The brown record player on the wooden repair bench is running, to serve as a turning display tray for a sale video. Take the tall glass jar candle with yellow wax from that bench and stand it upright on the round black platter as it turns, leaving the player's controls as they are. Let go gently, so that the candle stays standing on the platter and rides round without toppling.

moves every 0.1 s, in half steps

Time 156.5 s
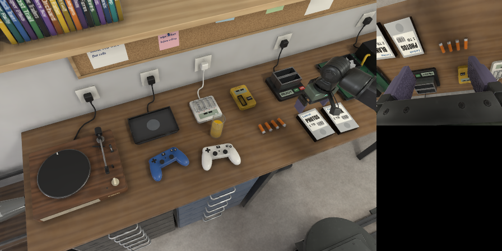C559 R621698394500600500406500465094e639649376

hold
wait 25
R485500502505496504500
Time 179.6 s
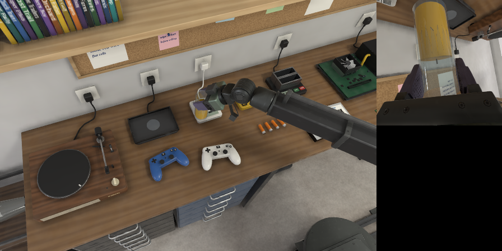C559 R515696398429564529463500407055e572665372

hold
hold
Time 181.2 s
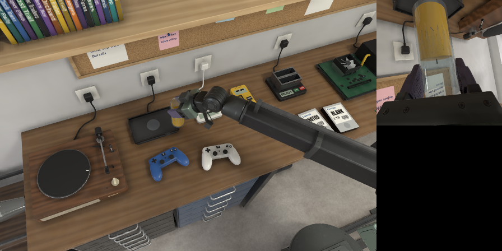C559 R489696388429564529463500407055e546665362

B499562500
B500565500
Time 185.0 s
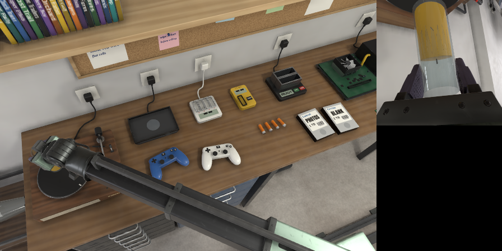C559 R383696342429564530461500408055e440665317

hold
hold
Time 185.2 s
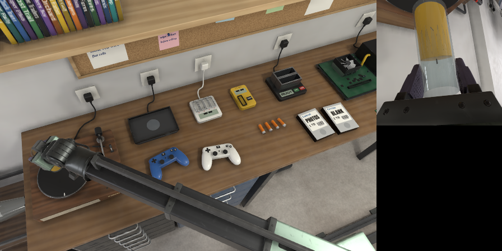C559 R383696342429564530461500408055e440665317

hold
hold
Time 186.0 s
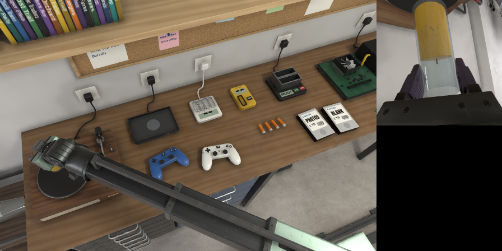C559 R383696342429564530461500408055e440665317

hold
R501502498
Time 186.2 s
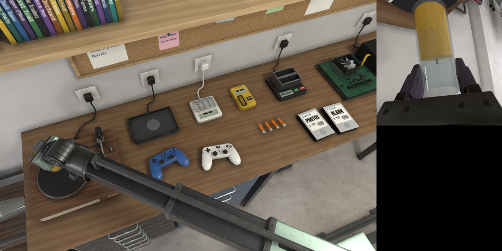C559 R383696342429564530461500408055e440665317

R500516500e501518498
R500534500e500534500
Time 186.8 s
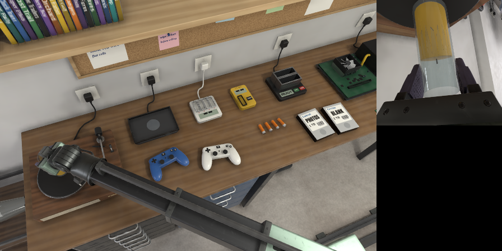C559 R383708342430565529461500408055e440677318

R501536498e503540497
Re503522497
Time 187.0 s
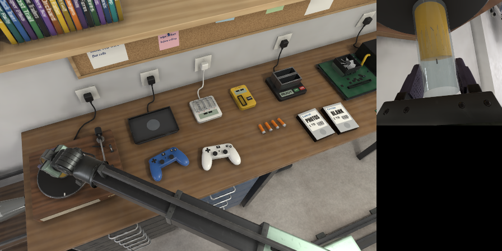C559 R382712342430565530461500408055e440681317

hold
hold
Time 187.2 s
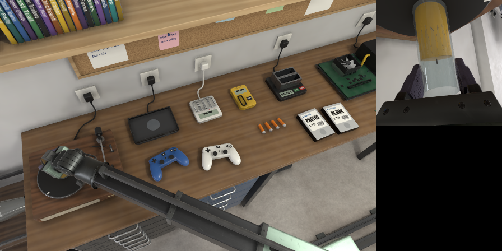C559 R383713342429564530461500408055e440682317

hold
R500500500
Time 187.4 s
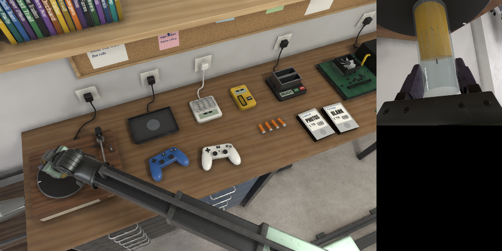C559 R383713342429564530461500408055e440682317

hold
hold
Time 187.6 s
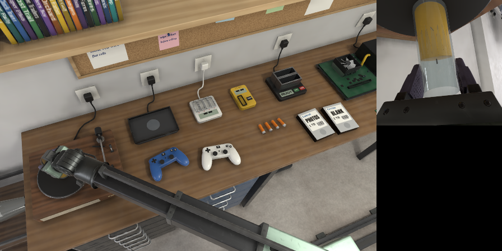C559 R383713342429564530461500408055e440682317

hold
R500502500500502500539
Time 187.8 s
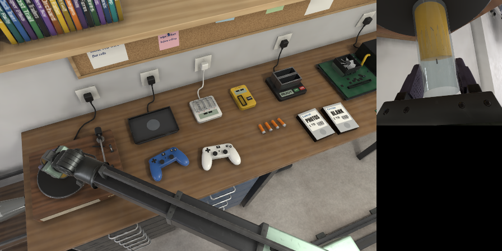C559 R383713342429564530461500408055e440682317

hold
hold
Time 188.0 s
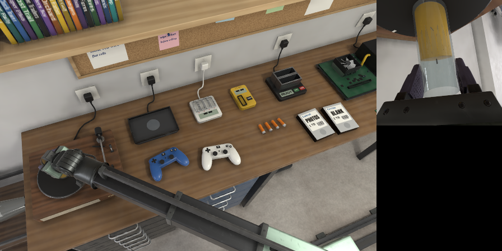C559 R382713342429564530461500408059e440682317

hold
hold
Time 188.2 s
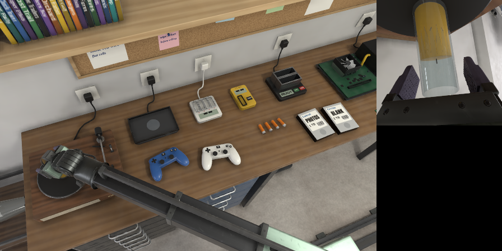C559 R383713342429564530461500408088e440682317

hold
R502502501
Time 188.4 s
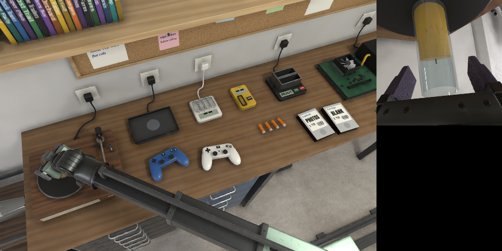C559 R383713342429564530461500408094e440682317

R526502489
R563500473
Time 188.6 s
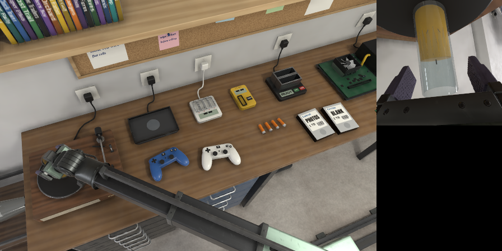C559 R385714341430564530461500408094e442682316

R586498464500500500500
R594500460
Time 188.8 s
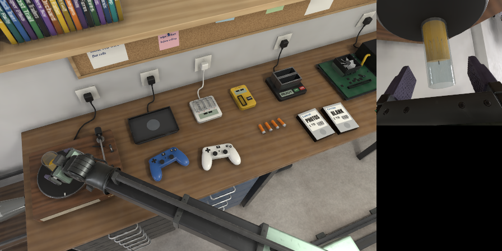C559 R395713337430564530461500408094e452682312

R596502460
R596500458
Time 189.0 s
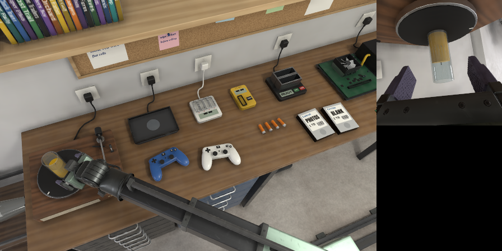C559 R405713332430564530461500408094e463682308

R587500462
R574502468
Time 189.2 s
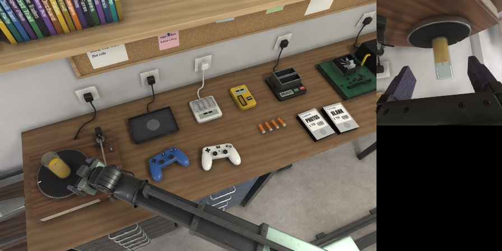C559 R416713328429564530461500408094e473682303

R548502481
R519502493
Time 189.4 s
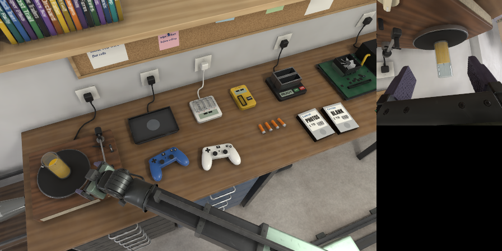C559 R422713325430564530461500408094e479682301

hold
R498500499
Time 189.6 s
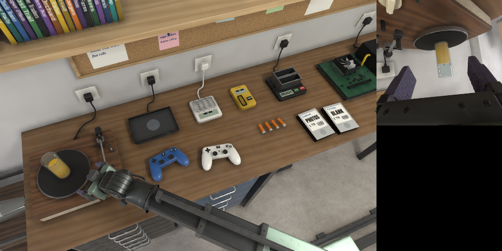C559 R422713325430564530461500408094e479682301

hold
R500500500
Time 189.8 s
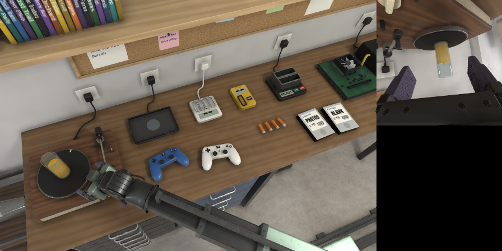C559 R422713325430564530461500408094e479682301

hold
hold
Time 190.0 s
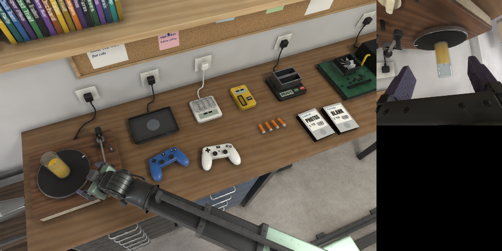C559 R422713325430564530461500408094e479682301

hold
hold
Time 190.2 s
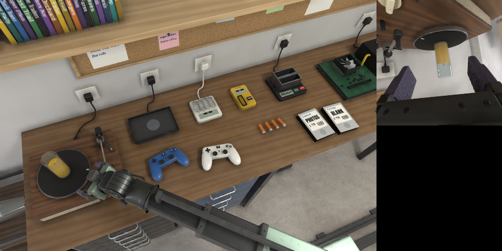C559 R422713325430564530461500408094e479682301

hold
hold
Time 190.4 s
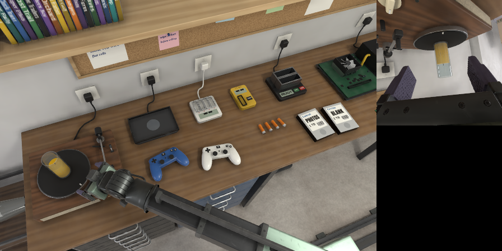C559 R422713325430564530461500408094e479682301

hold
hold
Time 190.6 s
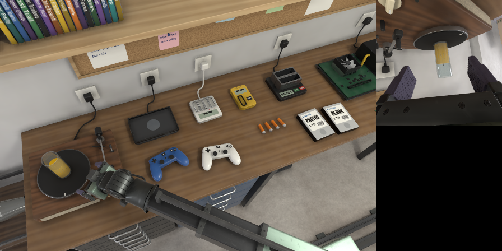C559 R422713325430564530461500408094e479682301

hold
hold
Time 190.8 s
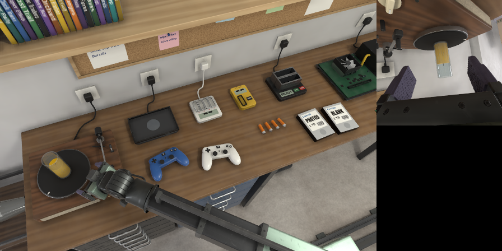C559 R422713325430564530461500408094e479682301

hold
hold
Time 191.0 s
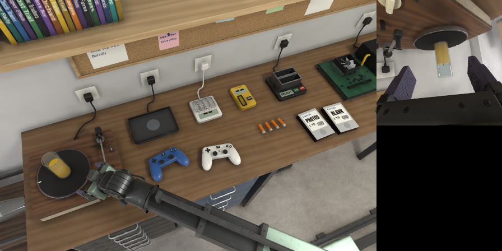C559 R422713325430564530461500408094e479682301

hold
hold
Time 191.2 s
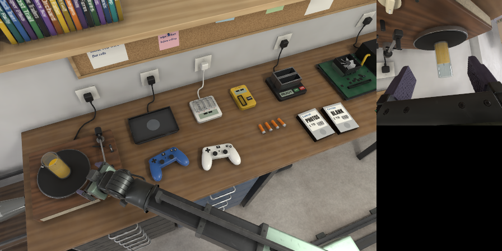C559 R422713325430564530461500408094e479682301

hold
hold
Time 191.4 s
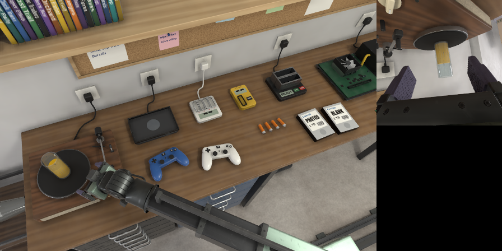C559 R422713325430564530461500408094e479682301

hold
hold
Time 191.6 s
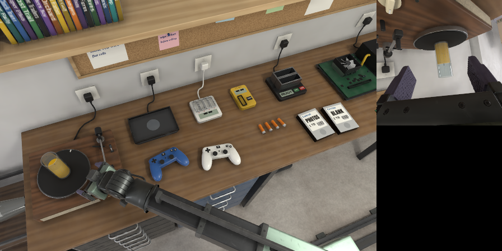C559 R422713325430564530461500408094e479682301

hold
hold
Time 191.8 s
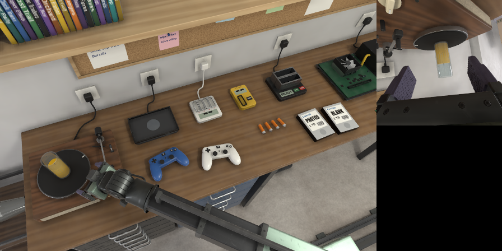C559 R422713325430564530461500408094e479682301

hold
hold
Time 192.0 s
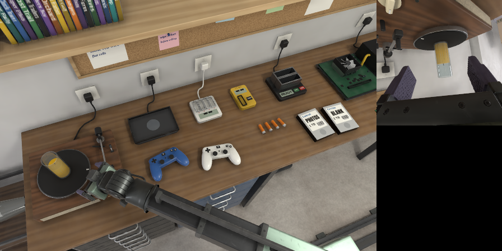C559 R422713325430564530461500408094e479682301

hold
hold
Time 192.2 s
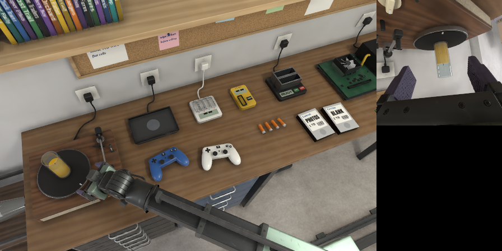C559 R422713325430564530461500408094e479682301

done
